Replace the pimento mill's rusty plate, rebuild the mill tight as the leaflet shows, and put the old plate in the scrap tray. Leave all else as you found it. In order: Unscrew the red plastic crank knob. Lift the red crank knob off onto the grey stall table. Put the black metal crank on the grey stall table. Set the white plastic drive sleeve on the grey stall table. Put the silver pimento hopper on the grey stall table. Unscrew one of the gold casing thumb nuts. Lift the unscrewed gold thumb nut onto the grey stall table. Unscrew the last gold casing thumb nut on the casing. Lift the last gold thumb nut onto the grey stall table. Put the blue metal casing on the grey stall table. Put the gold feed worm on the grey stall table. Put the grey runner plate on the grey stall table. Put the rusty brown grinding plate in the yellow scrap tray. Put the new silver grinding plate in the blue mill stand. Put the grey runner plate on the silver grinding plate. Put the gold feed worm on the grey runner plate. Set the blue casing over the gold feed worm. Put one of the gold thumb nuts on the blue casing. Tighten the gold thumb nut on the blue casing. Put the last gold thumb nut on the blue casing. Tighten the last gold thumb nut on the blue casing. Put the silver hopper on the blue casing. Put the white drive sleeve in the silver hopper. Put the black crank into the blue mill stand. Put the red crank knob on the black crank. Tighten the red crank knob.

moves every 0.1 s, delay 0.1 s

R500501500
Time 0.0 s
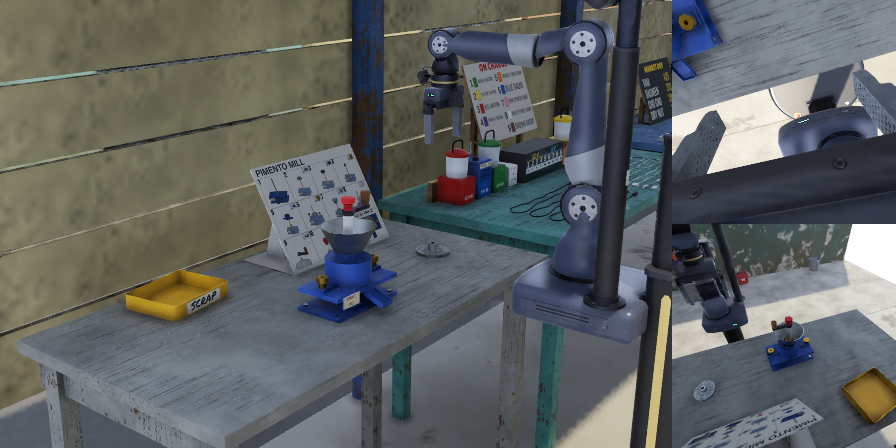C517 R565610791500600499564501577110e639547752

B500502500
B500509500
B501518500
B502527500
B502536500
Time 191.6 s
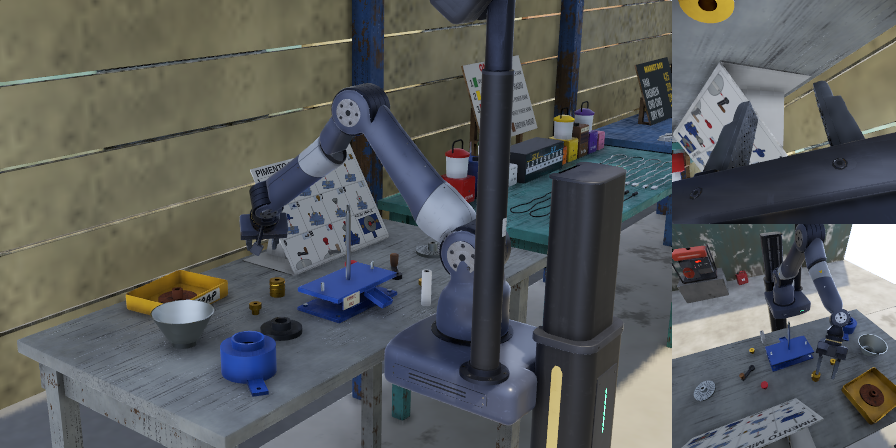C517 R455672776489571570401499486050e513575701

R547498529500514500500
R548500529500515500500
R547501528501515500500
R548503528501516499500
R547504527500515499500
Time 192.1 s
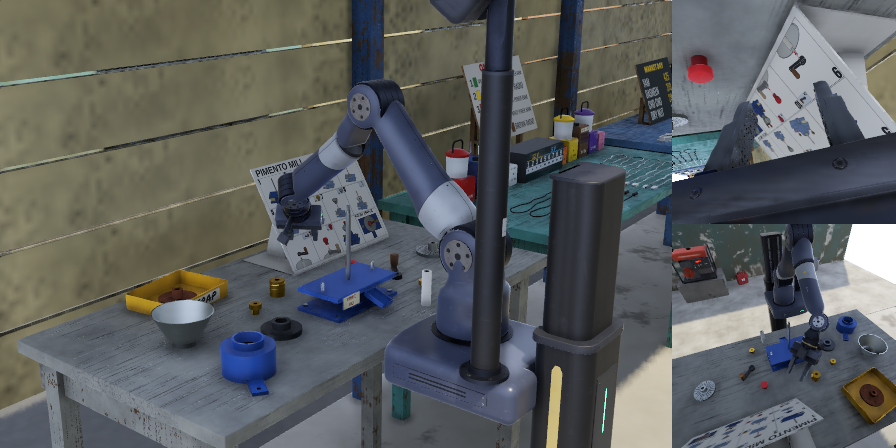C517 R480672792509571570401499513050e521574709

R547505527500514500500
R547506528500515500500
R547507527500515500500
R546507526500513500500
R548508526500513500500
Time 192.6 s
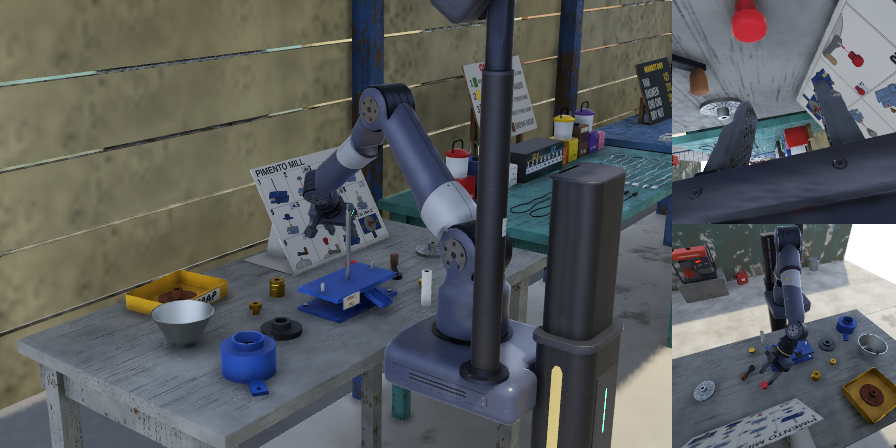C517 R506674808528571565408499540050e527578719

R548509526501512499500
R546509525501511499500
R546509525500511500500
R545509525500510500500
R546509526500509500500
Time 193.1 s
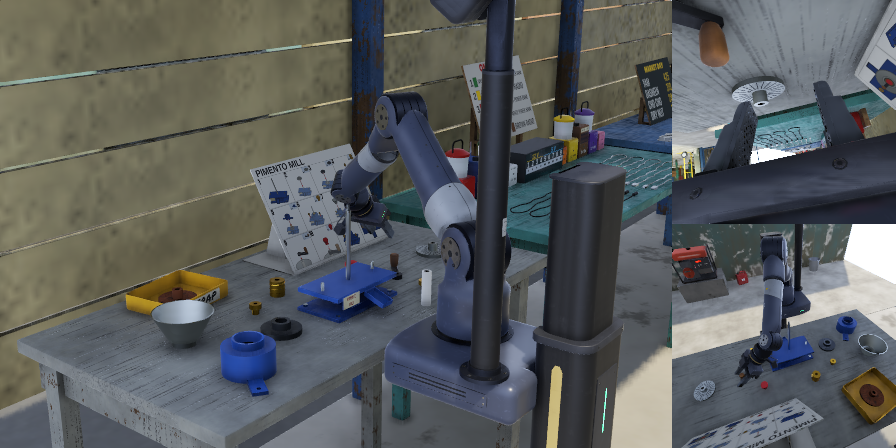C517 R531679822542571557420500560050e535584730

R545508525500508500500
R542507523501506500500
R532506518
R523505513
R512503506
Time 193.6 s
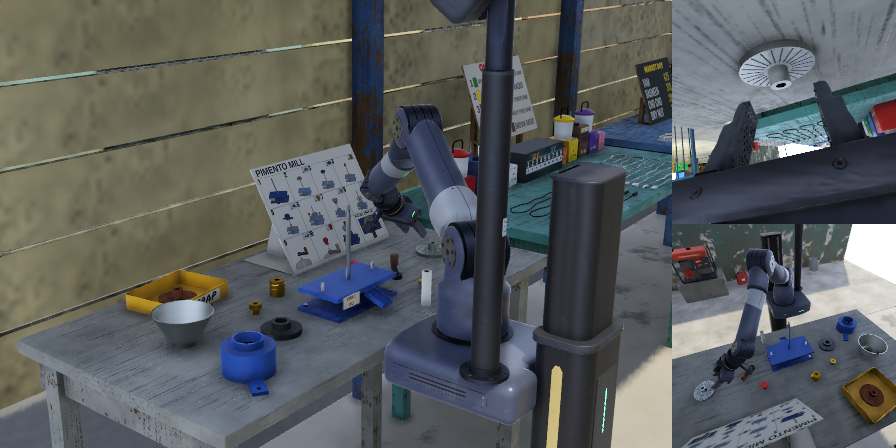C517 R554683835549571551428499569050e545592740

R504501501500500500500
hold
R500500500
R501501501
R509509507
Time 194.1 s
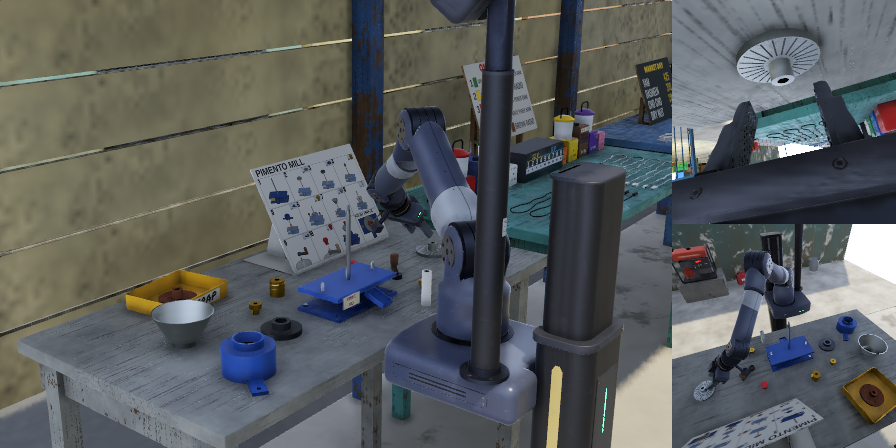C517 R557684837549571551428499569050e547593741

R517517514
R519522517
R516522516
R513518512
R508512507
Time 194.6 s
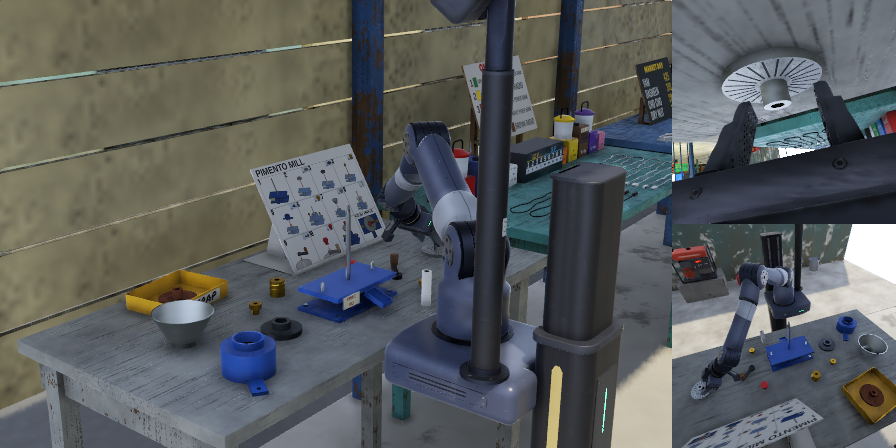C517 R565693845549571551428500569050e550603746

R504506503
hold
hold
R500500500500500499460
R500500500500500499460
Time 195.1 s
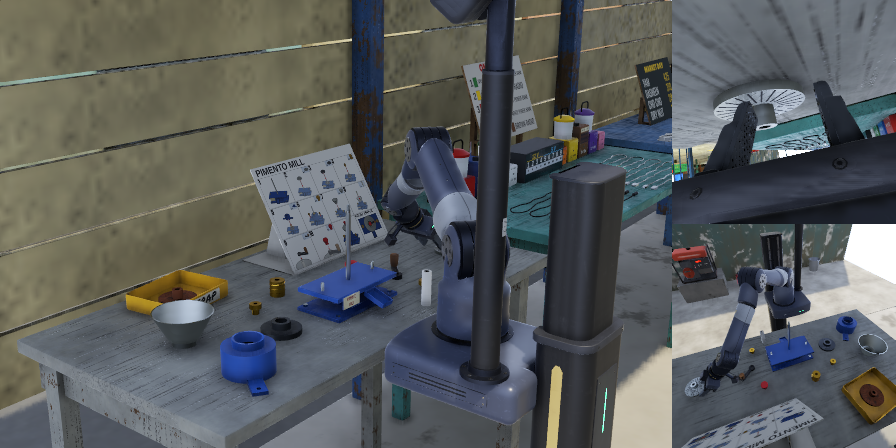C517 R566695846549571551428500569050e551606748

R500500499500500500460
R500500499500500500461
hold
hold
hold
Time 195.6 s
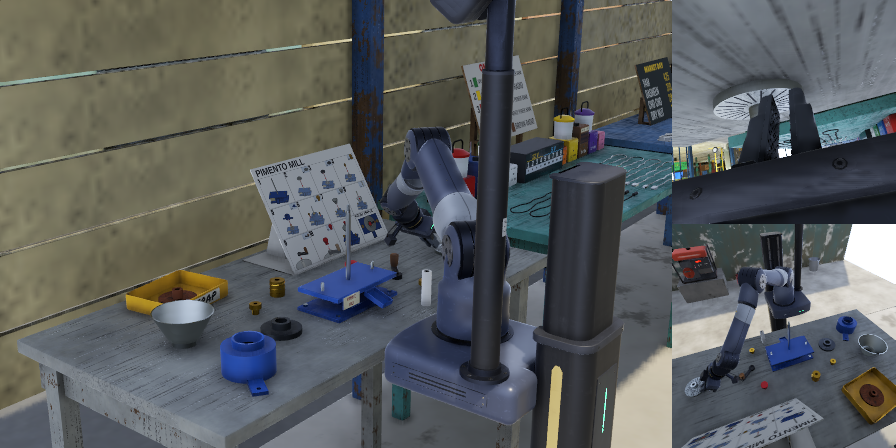C517 R566695846549570551428500569007e551606748

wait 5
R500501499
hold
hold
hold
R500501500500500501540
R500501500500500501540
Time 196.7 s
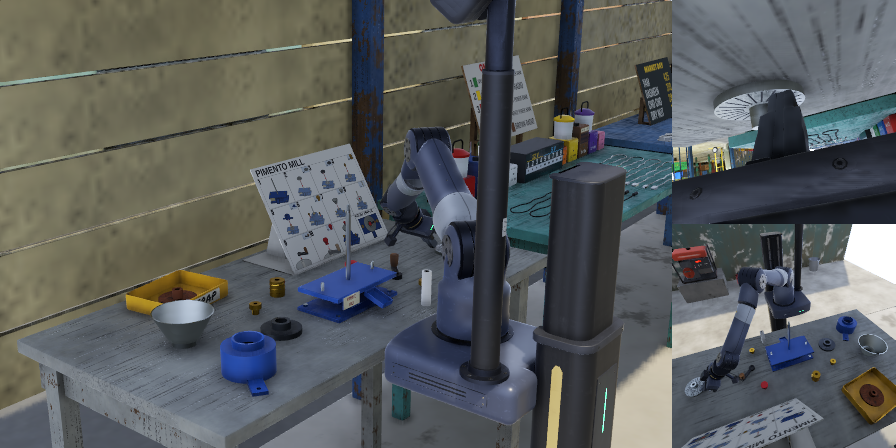C517 R566695846549570551428500569000e551606748

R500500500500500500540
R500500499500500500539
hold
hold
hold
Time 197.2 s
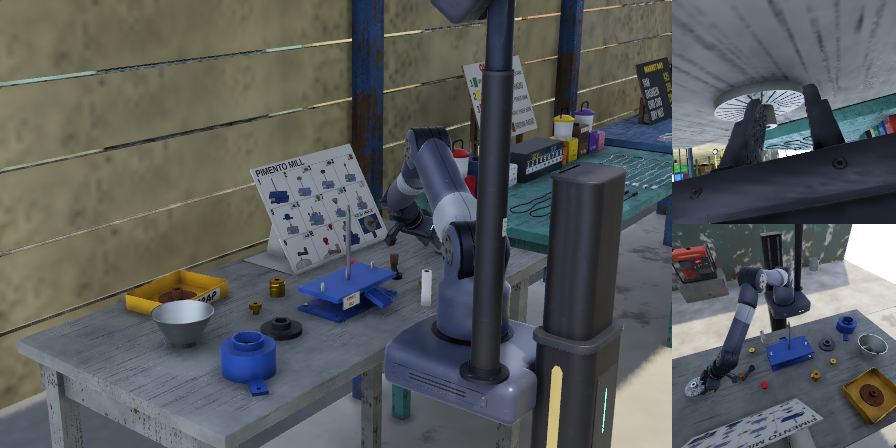C517 R566695846549571551428500569038e551606748

hold
R498497497
R493490493
R488482487
R484477483
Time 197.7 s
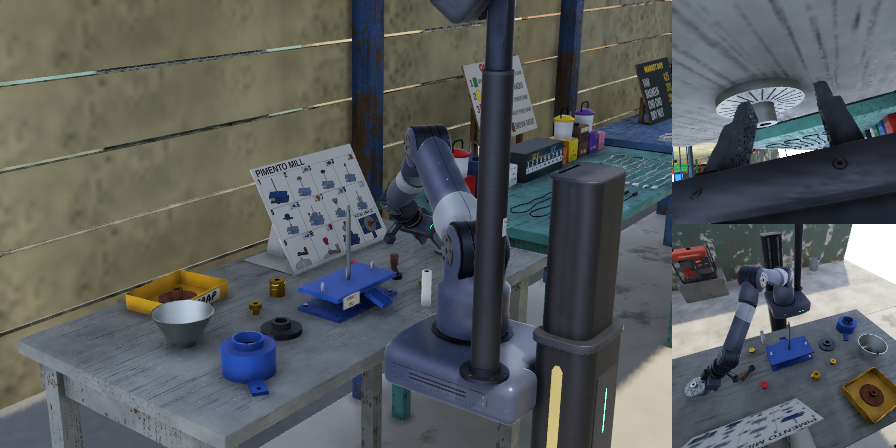C517 R565693845549571551428500569050e550604747

R484478483
R487483487
R492489491
R497496496
hold
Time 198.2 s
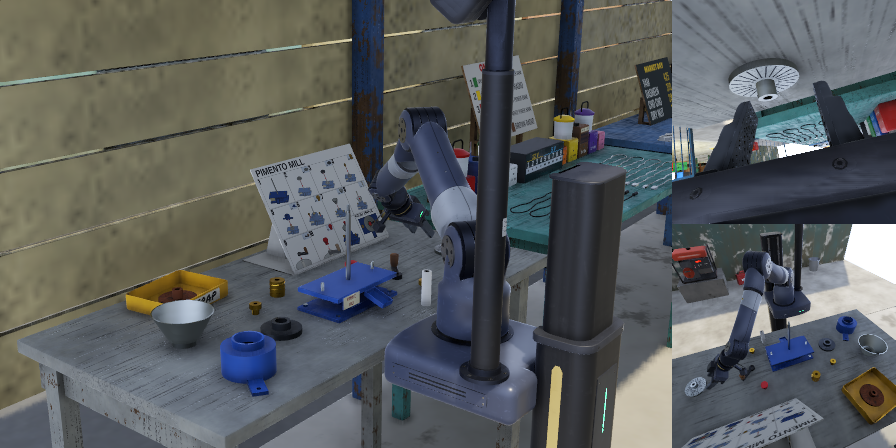C517 R558683837549571551428499569050e547593741

hold
R507500501
R515500503
R523500504
R525500504500500499500
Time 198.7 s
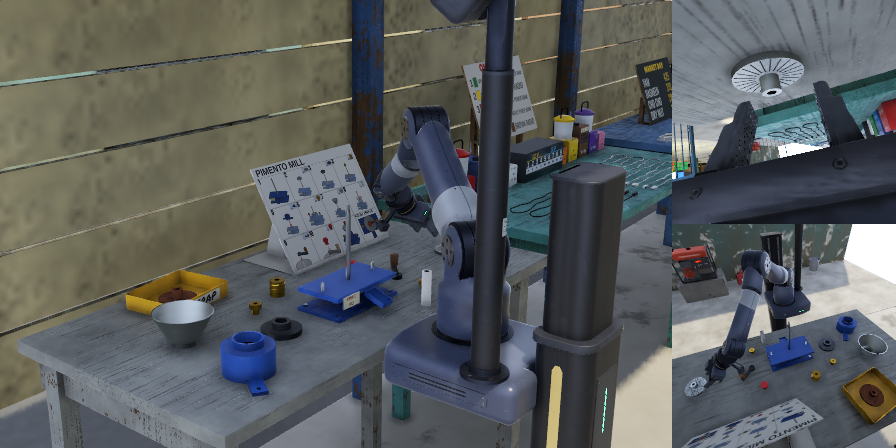C517 R562683838549571551428500569050e549593741

R523500504
R517501503
R509501501
R503500500
hold
